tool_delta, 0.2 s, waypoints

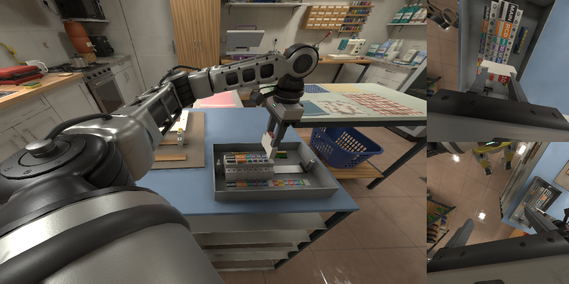R 206 -17 43, 0 100 0, -67 0 74, 110. L 184 267 353, 0 100 0, -4 0 100, 43. Base. Head 48 39. Camera 426, 0 63 78, 100 0 0

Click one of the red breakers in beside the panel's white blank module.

R501500500 L472492511500499500491 B500500500 E500499
